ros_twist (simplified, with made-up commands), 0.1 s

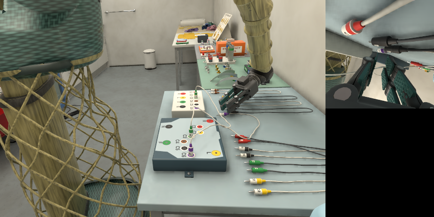R 632 -152 45, -84 -41 -36, 44 -90 0, 21. Base. Camera 290 -896 424, 10 90 -43, 99 -15 -7

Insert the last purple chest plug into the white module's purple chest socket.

twist: {linear: {x: -0.016, y: -0.001, z: -0.051}, angular: {x: 0.00, y: 0.00, z: 0.00}}
gripper: {position: 0.021}
cmd_vel: {linear: {x: 0.000, y: 0.000}, angular: {z: 0.00}}
